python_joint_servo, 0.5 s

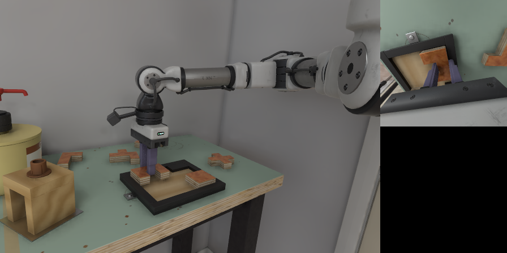R joints 55 89 -97 115 -94 84 -20, 681 16 35, 0 0 -100, 99 -16 0, 26. Torso joints 629. Camera 226 376 299, 64 -72 -25, -73 -68 7
arm.servo_j([0.968, 1.547, -1.693, 2.012, -1.641, 1.473, -0.356])
arm.gripper.move(0.026)
torso.move(0.629)

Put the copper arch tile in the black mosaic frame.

arm.servo_j([0.964, 1.543, -1.703, 2.008, -1.650, 1.470, -0.354])
arm.gripper.move(0.041)
